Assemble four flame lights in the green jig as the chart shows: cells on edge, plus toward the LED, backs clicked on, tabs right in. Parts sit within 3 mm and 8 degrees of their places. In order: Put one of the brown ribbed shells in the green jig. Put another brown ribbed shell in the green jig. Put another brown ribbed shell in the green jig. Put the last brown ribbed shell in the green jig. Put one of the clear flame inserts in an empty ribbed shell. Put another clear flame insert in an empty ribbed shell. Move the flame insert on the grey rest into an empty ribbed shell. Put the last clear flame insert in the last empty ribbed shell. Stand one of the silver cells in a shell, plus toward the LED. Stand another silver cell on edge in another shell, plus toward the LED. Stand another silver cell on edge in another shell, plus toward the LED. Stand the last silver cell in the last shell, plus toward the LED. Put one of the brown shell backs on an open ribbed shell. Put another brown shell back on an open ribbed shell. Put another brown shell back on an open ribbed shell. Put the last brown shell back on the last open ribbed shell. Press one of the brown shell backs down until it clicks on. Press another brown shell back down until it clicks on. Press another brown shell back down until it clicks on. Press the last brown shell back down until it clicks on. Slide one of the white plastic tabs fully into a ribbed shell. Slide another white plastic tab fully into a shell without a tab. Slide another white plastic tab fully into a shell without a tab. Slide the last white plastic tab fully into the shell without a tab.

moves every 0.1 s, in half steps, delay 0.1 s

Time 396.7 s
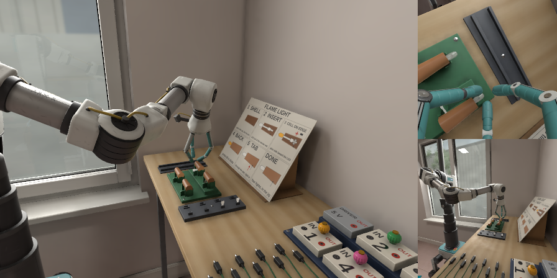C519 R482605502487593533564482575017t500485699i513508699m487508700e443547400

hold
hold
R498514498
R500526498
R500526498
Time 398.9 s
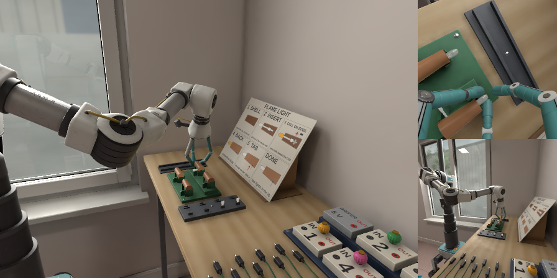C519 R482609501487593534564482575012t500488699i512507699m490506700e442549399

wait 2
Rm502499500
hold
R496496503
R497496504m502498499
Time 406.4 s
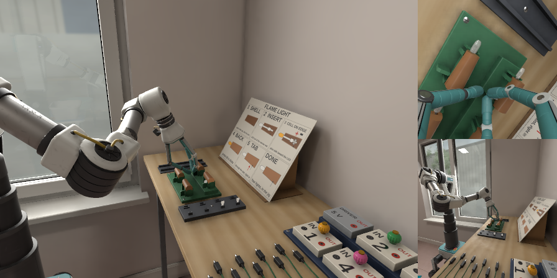C519 R480608485539591517583458537004t500487700i505503699m495502699e436560384

Rm505499499
hold
Rm504500499
hold
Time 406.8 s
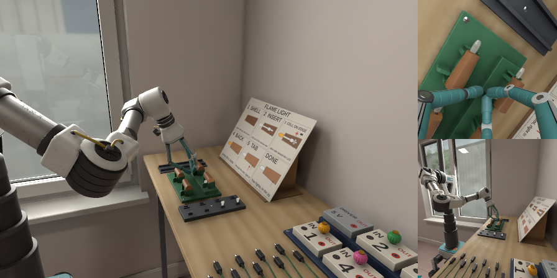C519 R480608485539591517583458537003t500487700i506502699m495502699e436560384

hold
R498498502500502500500
R498498502500504500500
R498498502500506500500
R498498502500506500500
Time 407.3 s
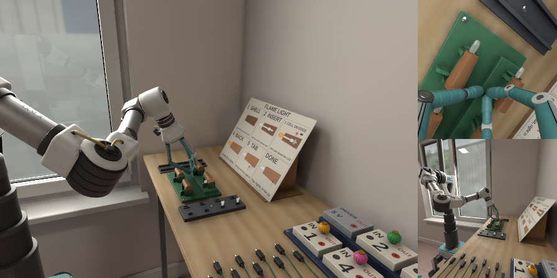C519 R480608485539591516583458536003t500487700i506502699m495502699e436560385

R501498504
R503498504
R504498503500502498500
R504498503
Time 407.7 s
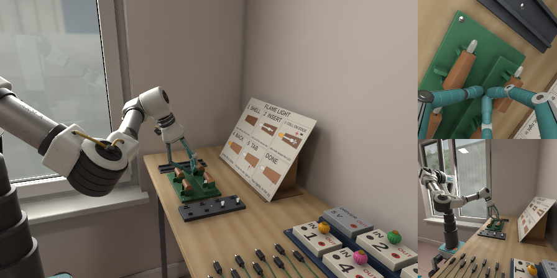C519 R481608485539591515584458534003t500487700i506502699m495502699e436560386

hold
hold
R498498502
hold
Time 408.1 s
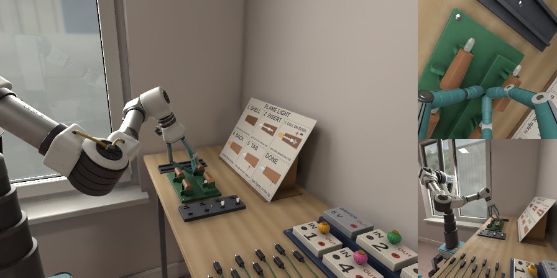C519 R481608485540591515584457533003t500487700i506502699m495502699e436560386

hold
R498498500502498502500
R500498500504498501500
R502498500504498501500
R502498500504498501500
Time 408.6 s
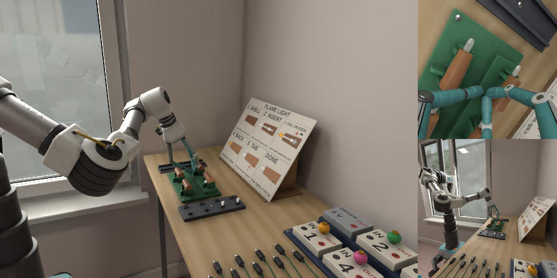C519 R481608485539591516584458533003t500487700i506502699m495502699e436560386

R502498502504498501500
R502498502504498501500
hold
hold
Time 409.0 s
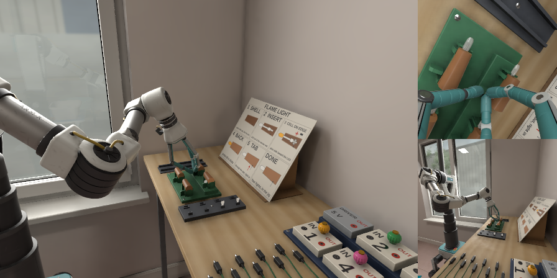C519 R482608486538591519584458533003t500487700i506501699m496500699e436560384

Rm503502500
Ri497500499m501502500
hold
Ri502501500m498501500
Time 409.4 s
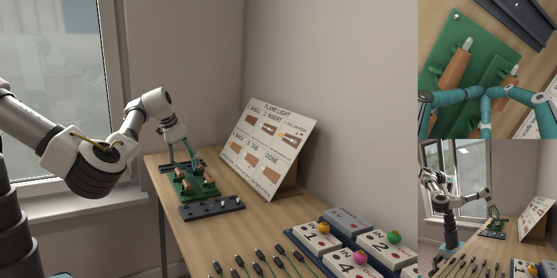C519 R482608486538590520584458533003t500487700i506501699m496500699e436560384

hold
Rm498502500
Ri501501500
Rm497503502
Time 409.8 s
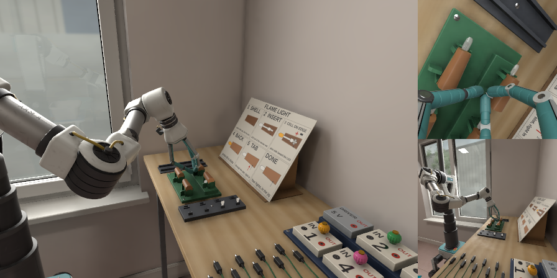C519 R482608486538591520584458533005t500487700i508502699m495499698e436560384

R498498500t500501499m498504501
Ri499500500
Rm498504501
Rt500499500m498503501
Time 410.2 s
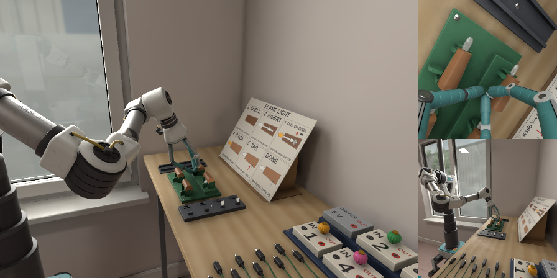C519 R482608486538591520584458533005t500487699i508503699m495500698e436560384

Rt500499501
Rm499503501
hold
hold
R492484497
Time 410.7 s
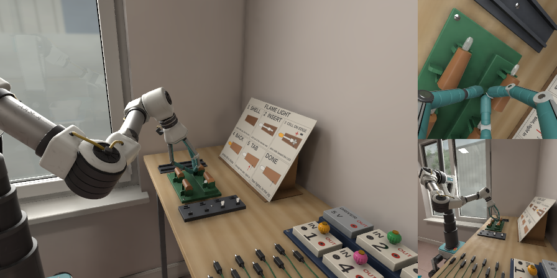C519 R482608486538591520584458533005t500486700i508503699m495500698e436560384

R487470490
R484464474m499501501
R487468461i500501500m499500501
R494480467m499501501
